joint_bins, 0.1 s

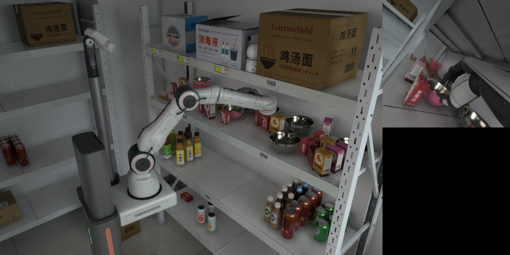R joints 16 34 73 -67 -110 108, 705 91 91, 14 65 -75, 16 73 66, 30, tips 21 41 176, 34 92 178, 9 91 178, -14 57 94, -30 55 85. Torso joints 590. Camera -386 -1224 768, 46 78 -43, 85 -52 -3

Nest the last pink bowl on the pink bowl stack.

128 130 128 128 128 125 43 128 129 128 128 127 128 128 127 128 128 128 128 128 128 128 128
